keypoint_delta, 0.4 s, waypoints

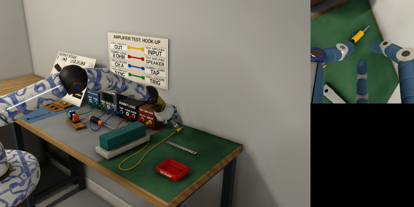R 79 558 1248, 42 71 56, 91 -35 -23, 30, tips 0 -23 147, 20 11 147, -20 11 147. Base. Camera 631, 0 35 94, 100 1 0

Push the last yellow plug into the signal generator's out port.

R508526503500492510508487508t500500500i500500500m500500500 B500500500
